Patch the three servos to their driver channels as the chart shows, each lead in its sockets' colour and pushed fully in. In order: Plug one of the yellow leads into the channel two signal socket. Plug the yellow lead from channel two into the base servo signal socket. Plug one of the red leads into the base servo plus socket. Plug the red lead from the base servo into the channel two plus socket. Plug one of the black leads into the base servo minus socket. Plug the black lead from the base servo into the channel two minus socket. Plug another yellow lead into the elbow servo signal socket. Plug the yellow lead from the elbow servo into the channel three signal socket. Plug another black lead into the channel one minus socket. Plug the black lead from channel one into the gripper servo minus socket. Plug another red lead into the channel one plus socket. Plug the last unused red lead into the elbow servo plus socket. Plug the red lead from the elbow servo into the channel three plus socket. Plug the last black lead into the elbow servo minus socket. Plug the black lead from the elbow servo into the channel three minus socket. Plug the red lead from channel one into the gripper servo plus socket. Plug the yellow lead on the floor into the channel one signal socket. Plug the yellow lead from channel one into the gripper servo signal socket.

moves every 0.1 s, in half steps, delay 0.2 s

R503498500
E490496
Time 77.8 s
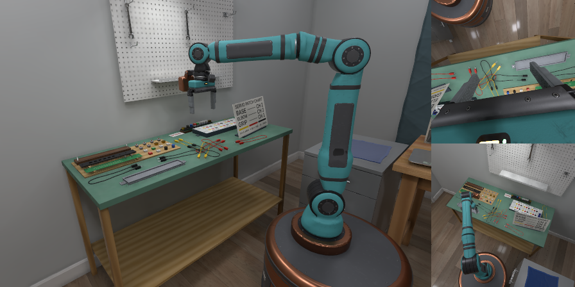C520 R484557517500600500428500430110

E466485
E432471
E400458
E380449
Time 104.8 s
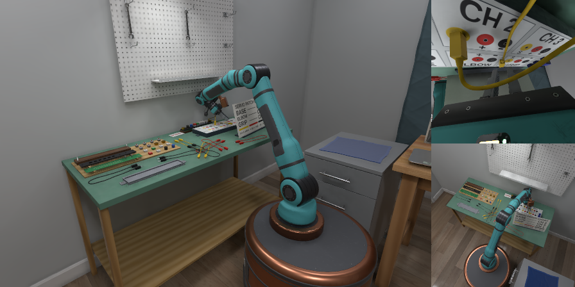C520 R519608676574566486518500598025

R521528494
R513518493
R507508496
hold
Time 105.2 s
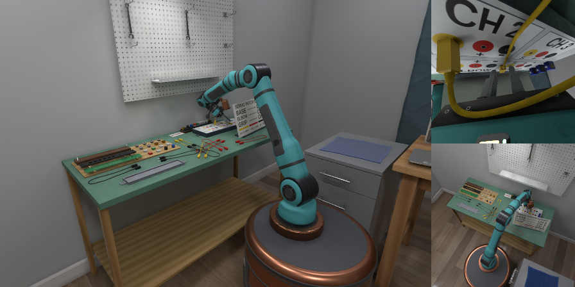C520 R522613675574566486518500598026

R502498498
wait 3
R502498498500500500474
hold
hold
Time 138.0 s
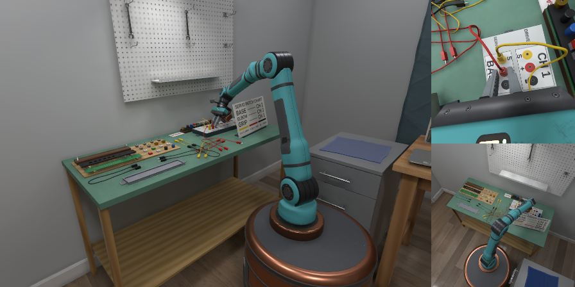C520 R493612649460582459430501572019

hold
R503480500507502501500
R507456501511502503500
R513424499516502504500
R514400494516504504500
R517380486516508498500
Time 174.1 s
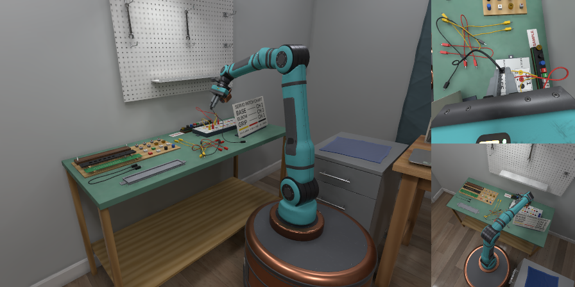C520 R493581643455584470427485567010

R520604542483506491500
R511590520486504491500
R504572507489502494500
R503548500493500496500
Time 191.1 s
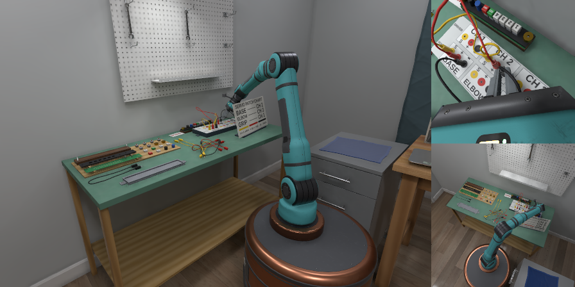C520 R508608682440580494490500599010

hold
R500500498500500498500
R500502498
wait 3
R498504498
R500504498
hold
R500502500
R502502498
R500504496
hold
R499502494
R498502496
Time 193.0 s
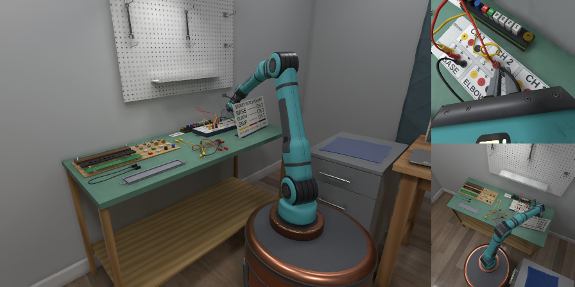C520 R508608682440580494490500599010

hold
R498502502
R500504502
R500504500
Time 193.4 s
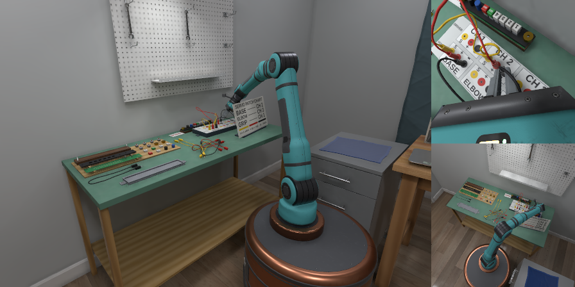C520 R508608682440580493490500599010

R502504498
R504502498
R504502497
R503504494
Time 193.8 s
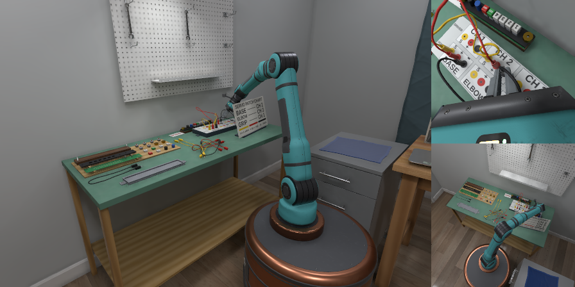C520 R508608683440579494489500599010

R505504495
R505502493
R503502492
R501502492
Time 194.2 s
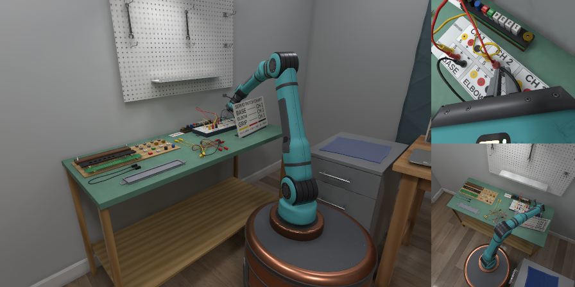C520 R508608682439579494490499599010

R497502492
R495504493
R493502493
R491502493
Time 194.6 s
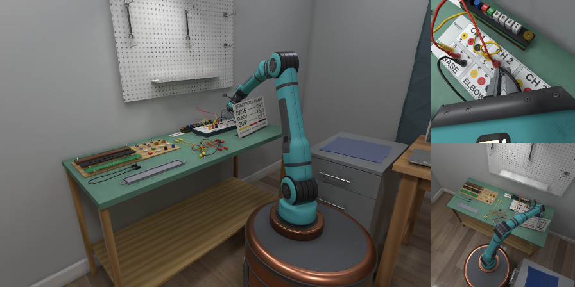C520 R508608682440580495490499600010

R489504493
R489504495
R490504497
R492502499
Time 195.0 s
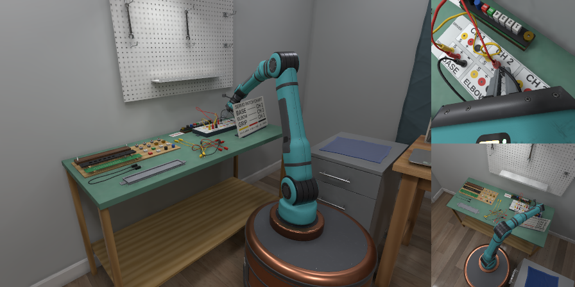C520 R507608682441580495490499599010

hold
R496504500
R498504502
R500502502
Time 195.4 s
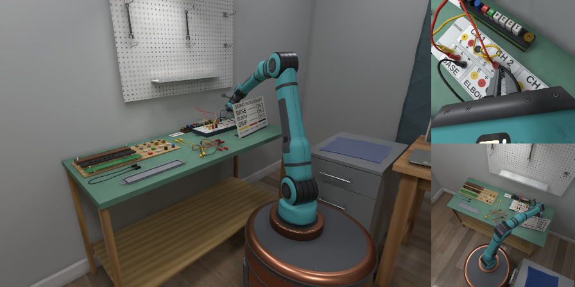C520 R507608682441580494490500599010

R502502504
R502502504
R503504504
R500502498
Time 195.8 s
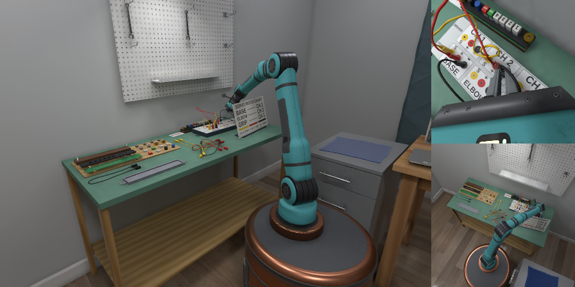C520 R507608683440580493489500599010

R500502496
R498502496
R498502496502498500500
R498502498
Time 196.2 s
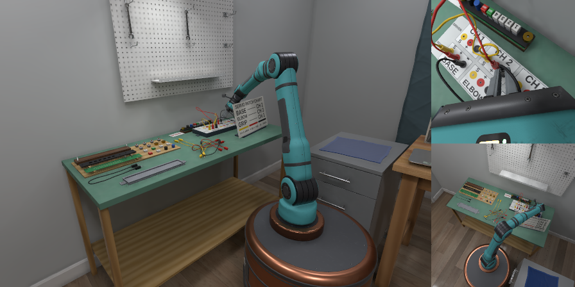C520 R507609683440580494490500599010

R498502498500498500500
R498504498
R501504496
R501506496
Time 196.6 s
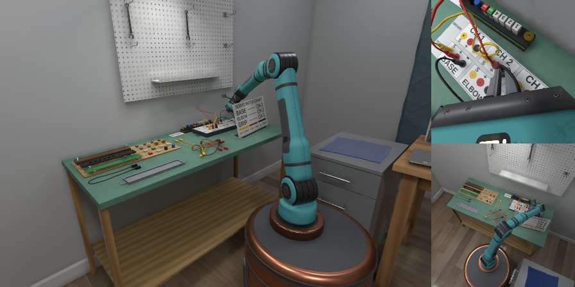C520 R507609683440580493489500599010

hold
hold
R498506498500500500500
R498504498
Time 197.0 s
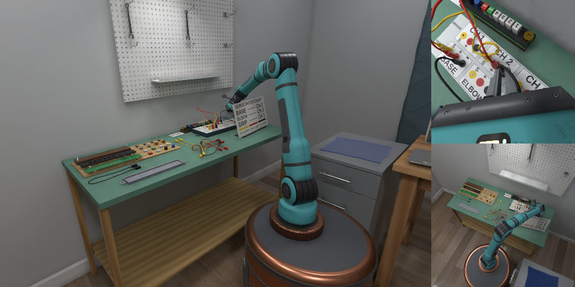C520 R507609683440580493489500599010

R498504498502500502500
R498506498
hold
R498508498
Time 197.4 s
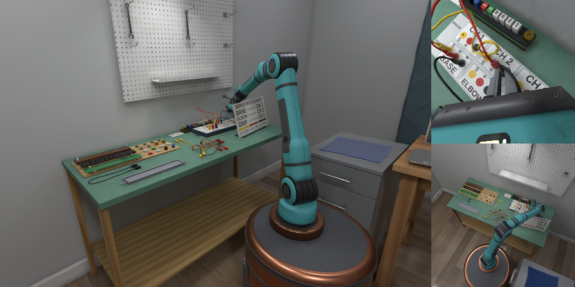C520 R507610683439579494489499599010

hold
R498510498
R498510498500502500500
R498508498
R500498498500500500500
hold
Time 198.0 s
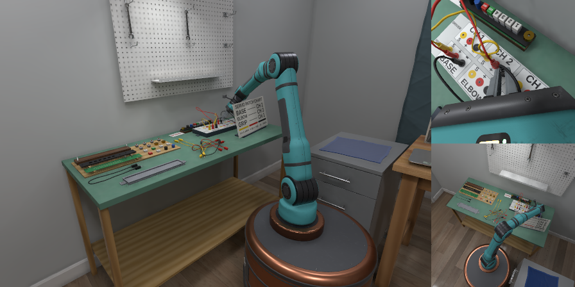C520 R508610683438579494489499599010

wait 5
R500498498500500500500
R500502498
R500506498
R500510498
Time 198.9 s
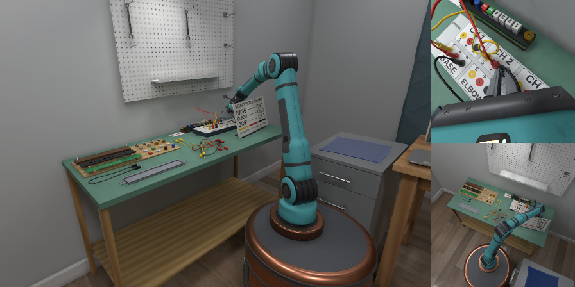C520 R508610683438579494489499599010

R500514498
R500516498
R498520498
R498522498
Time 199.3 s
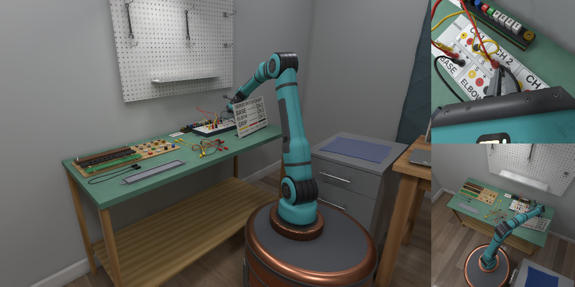C520 R508610683437578494489499599010

R500498498500500500500
R498494498500500498500
hold
hold
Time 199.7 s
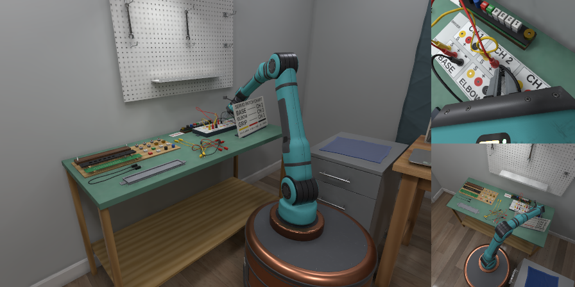C520 R508611683437578493489500599010

hold
hold
R500496498500500500500
hold
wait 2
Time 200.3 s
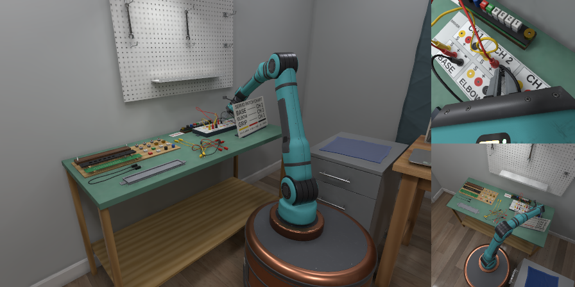C520 R508611683439579493489500599010

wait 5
R500498498500500500510
R500498498500500500509
hold
hold
hold
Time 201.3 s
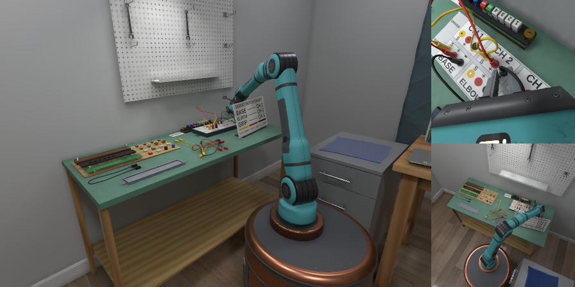C520 R508611683439579493489500599019

hold
R506474499504502502500
R514450500508502503500
R522422499514502500500
R526406499521500494500
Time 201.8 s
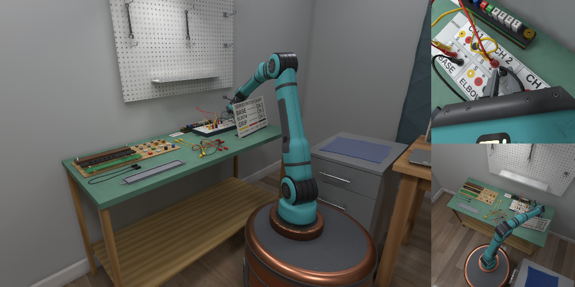C520 R508609683438578495489499599019

R522398501528498485500
R518400500533496478500
R507402495538494472500
R498410488538492471500
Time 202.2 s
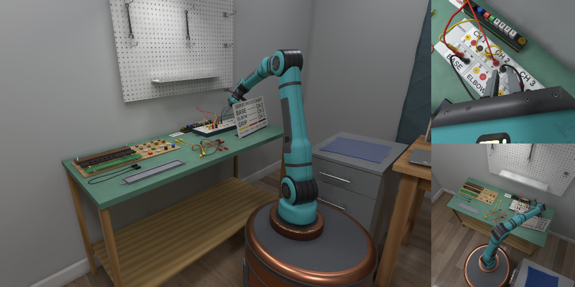C520 R512594683443582505488486598019

R480424471537488469500
R465440455536484468500
R453462442533480468500
R444478433533478467500
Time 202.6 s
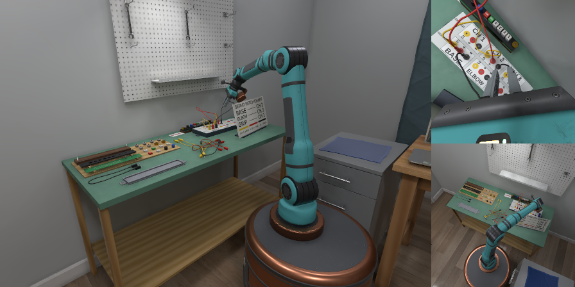C520 R510582680456588519478469593019

R443494431532478468500
R441502431532476469500
R441508433530476469500
R441510432530474470500
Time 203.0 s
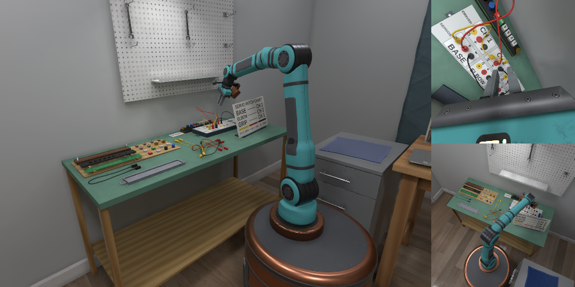C520 R501580670470590530461459583019

R443514434530472471500
R444516434530472474500
R445516436530470475500
R446516437530470476500
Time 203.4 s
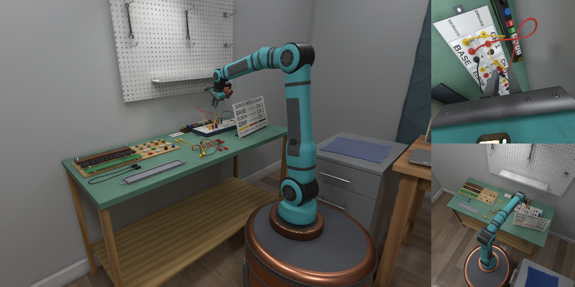C520 R492582659479589542443455568019

R445516439531468477500
R446516438531468477500
R446516438531466481500
R446516438531464481500
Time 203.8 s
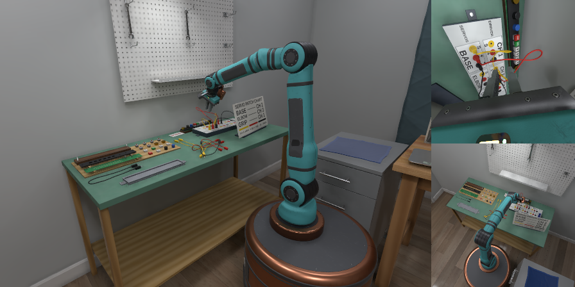C520 R483585650483583553426454549019

R448516438529464483500
R448516438530464483500
R448514439528462485500
R447516437529460485500
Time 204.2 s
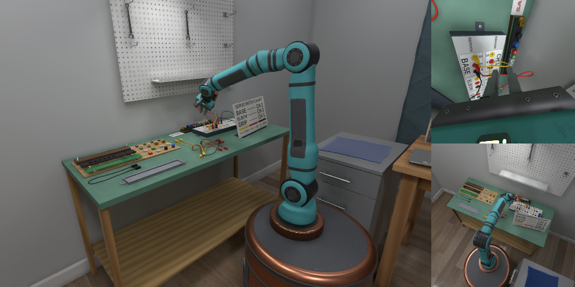C520 R475588640480575563414456526019

R446516439527460485500
R448518439526460486500
R447518438525460488500
R447516439526458488500
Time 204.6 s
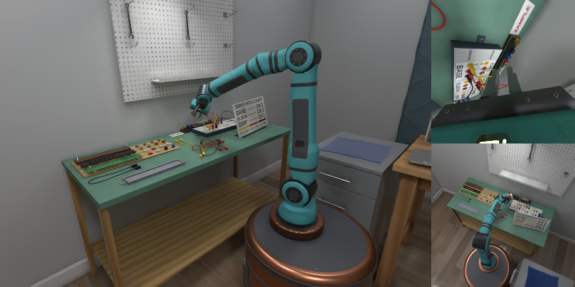C520 R466591630472567569408462499019

R447518437525458487500
R447518437524458487500
R445520436523458488500
R446520438521456489500
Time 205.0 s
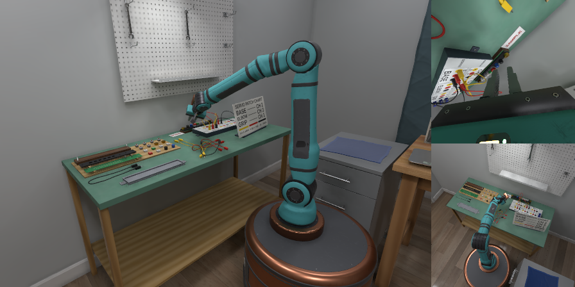C520 R457594621461560570408471474019

R445522437521456488500
R446524437521456487500
R446530438518454486500
R450538442516456484500
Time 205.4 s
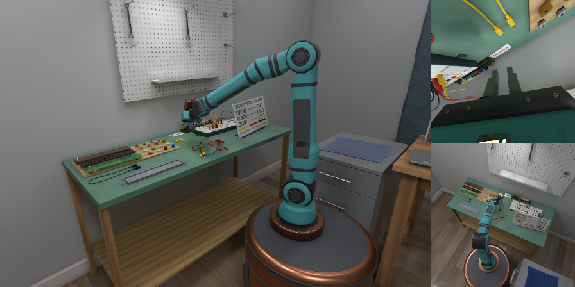C520 R448598611449554566416482449019

R465552458514460483500
R480562473512466481500
R493566486507474482500
R498560496502482486500
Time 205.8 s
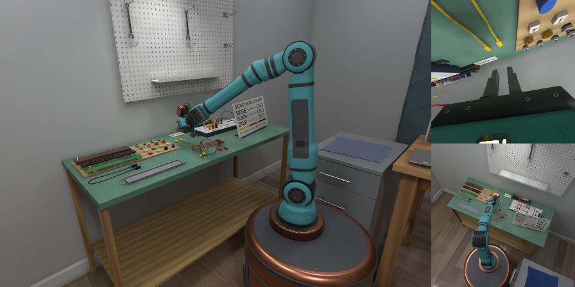C520 R441606603440554558428495431019

R501542499
R501524499
hold
hold
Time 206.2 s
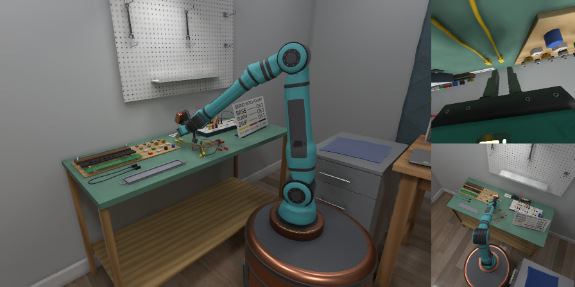C520 R441614603439558554434500425019

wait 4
R504498502
hold
hold
hold
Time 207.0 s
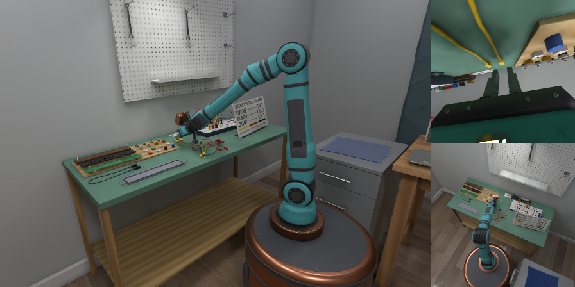C520 R441615603439558554434500425019

hold
R493514510
R485528519
R479536525
R479530522
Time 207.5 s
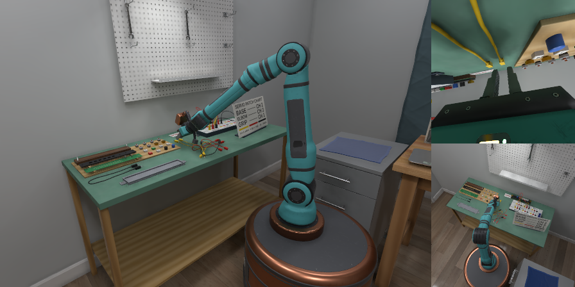C520 R441616603439558554434500425019

R488518514
R494508505
hold
hold
